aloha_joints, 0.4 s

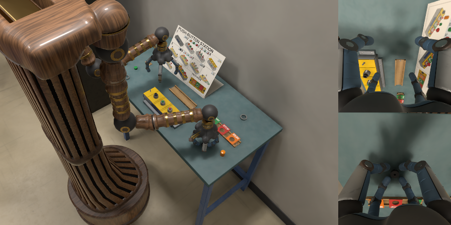R joints 14 -5 23 103 2 -98 -77, 407 -505 19, 0 0 -100, 76 65 0, 43, tips 0 -31 179, 31 0 178, -1 32 179, -31 0 178. L joints -64 15 47 98 -11 -109 -125, 561 12 120, -1 -1 -100, 76 65 -1, 150, tips 0 85 179, 85 0 179, 0 -85 179, -85 0 179. Torso joints 638. Base. Camera -374 -1039 1458, 43 45 -78, 73 -68 1
[-1.116, 0.265, 0.817, 1.716, -0.194, -1.898, -2.184, 0.77, 0.000, 0.085, 0.179, 0.085, 0.000, 0.179, 0.000, -0.085, 0.179, -0.085, 0.000, 0.179, 0.248, -0.093, 0.396, 1.796, 0.036, -1.711, -1.351, 0.22, 0.000, -0.031, 0.179, 0.031, 0.000, 0.178, -0.001, 0.032, 0.179, -0.031, 0.000, 0.178, 0.638, 0.000, 0.000, 0.000]

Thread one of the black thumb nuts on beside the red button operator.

[-0.970, 0.336, 0.842, 1.640, -0.261, -1.857, -2.355, 0.77, 0.000, 0.085, 0.179, 0.085, 0.000, 0.179, 0.000, -0.085, 0.179, -0.085, 0.000, 0.179, 0.248, -0.093, 0.397, 1.797, 0.037, -1.712, -1.351, 0.22, 0.000, -0.031, 0.178, 0.031, 0.000, 0.178, -0.001, 0.032, 0.179, -0.031, 0.000, 0.178, 0.638, 0.000, 0.000, 0.000]
